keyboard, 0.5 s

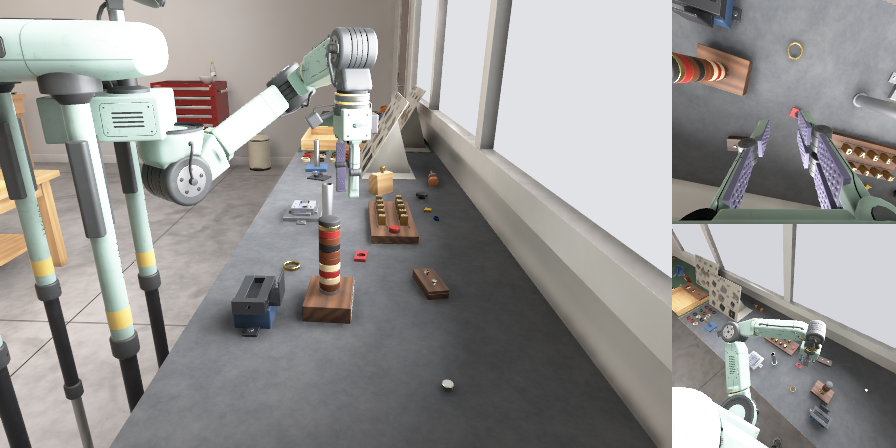R 28 239 834, -1 100 1, -22 -1 97, 36. Base. Camera 417, 0 36 93, 100 0 0

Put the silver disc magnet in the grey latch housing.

> d52 f11 s129 q1
